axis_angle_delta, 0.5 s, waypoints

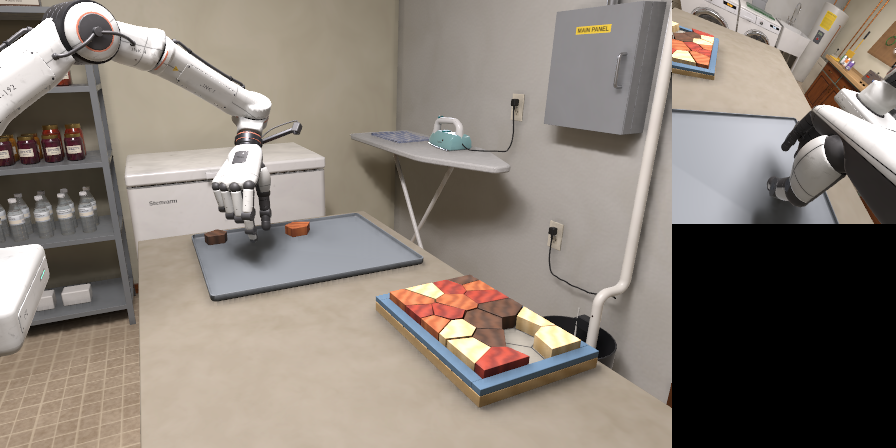R 613 198 923, 11 -8 -99, -58 -82 0, 34, tips 21 28 176, 22 105 178, 9 62 106, -14 57 94, -30 55 84. Base. Camera 391 -847 1283, 35 88 -32, 93 -37 -2

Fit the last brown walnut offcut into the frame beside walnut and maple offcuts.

position: -7.6 16.1 -1.9; rotation: -0.04 -0.04 -1.00 30.3; gripper: 3.4; thumb: 0.0 0.1 0.0; index: 0.0 0.0 0.0; middle: 0.0 0.0 0.0; ring: 0.0 0.1 -0.1; little: 0.0 0.0 0.0
base: 0.0 0.0 0.0
